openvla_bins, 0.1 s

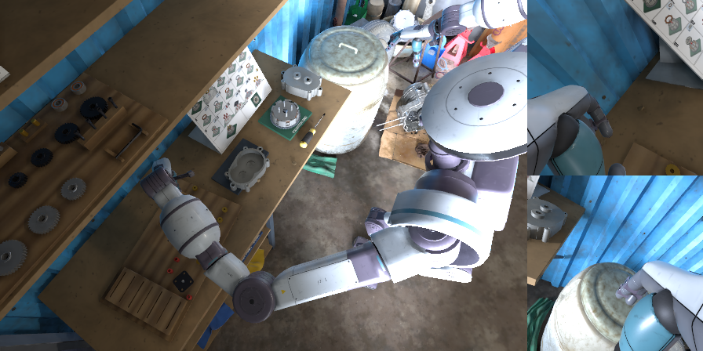R 613 -531 1368, 6 43 90, -68 -64 35, 119, tips 21 -14 152, 30 130 154, 6 130 155. L -350 19 1204, 5 42 90, 49 78 -39, 26, tips 24 -26 133, 25 -91 135, 9 -54 93. Base. Camera 1185, -5 -43 -90

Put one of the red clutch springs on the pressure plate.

128 128 128 128 128 128 255 128 128 128 128 128 128 128 128 128 117 140 133 127 130 130 56 128 128 128 128 128 128 128 128 128 128 128 128
